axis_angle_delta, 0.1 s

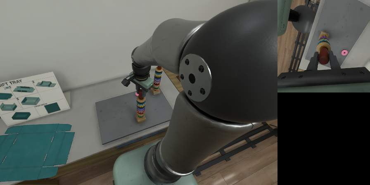R 358 -12 326, -1 -1 -100, 88 47 -1, 28. Base. Head -19 52. Camera 4 125 818, 58 -20 -79, -33 -94 0

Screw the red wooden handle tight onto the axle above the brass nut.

position: 0.0 0.0 0.0; rotation: 0.01 0.00 -1.00 27.0; gripper: 1.6
base: 0.0 0.0 0.0
head: -0.2 -0.1
